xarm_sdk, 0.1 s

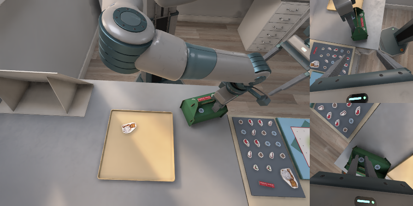R 585 -45 101, -4 11 -99, 10 -99 -12, 23. L 581 140 191, -7 -42 -91, -99 16 0, 120. Base. Camera 726 -437 644, -43 24 -87, 42 91 4
right.set_servo_cartesian([584.6, -44.5, 101.0, -173.4, 1.4, 6.2])
right.set_gripper_position(154)
left.set_servo_cartesian([580.8, 139.6, 191.2, 179.8, -24.9, -98.9])
left.set_gripper_position(794)
base.move(0.0, 0.0, 0.0)

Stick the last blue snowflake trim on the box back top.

right.set_servo_cartesian([584.6, -40.0, 104.0, -173.3, 1.4, 6.2])
right.set_gripper_position(153)
left.set_servo_cartesian([580.8, 139.5, 191.2, 179.8, -24.9, -98.9])
base.move(0.0, -0.1, 0.0)
